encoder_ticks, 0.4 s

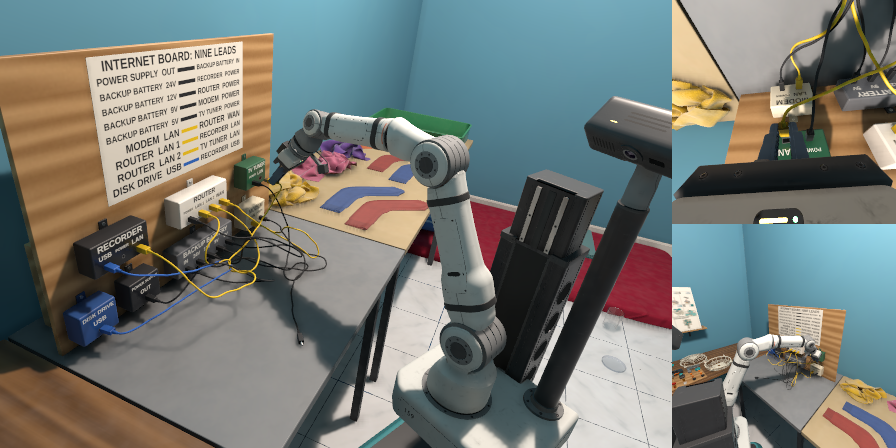R joints 86 21 79 16 50 -29, 152 -660 948, 25 -50 -83, 90 43 1, 14. Torso joints 225. Base. Camera 833 341 1457, -61 -64 -47, -76 64 10
3029,2285,2943,2235,2612,1721,14,225,0,0,2048

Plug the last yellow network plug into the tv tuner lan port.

3022,2310,2904,2225,2619,1736,0,225,0,0,2048
